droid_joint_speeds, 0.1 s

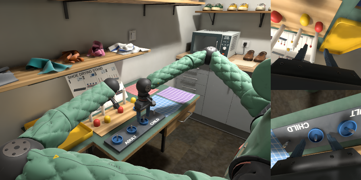R joints 112 37 -111 116 -78 76 -106, 675 -83 56, 0 0 -100, 0 100 0, 73. L joints 105 41 -98 110 -118 74 -105, 852 117 152, 64 -1 -76, 0 100 0, 55. Torso joints 477. Base. Camera 114 603 645, 61 -67 -42, -74 -67 0

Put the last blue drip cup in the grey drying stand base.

[0.11, 0.04, -0.07, -0.21, 0.13, 0.04, -0.28, 0.33, 0.00, 0.00, 0.00, 0.00, 0.00, 0.00, 0.00, 0.50, -0.003, 0.000, 0.000, 0.00]
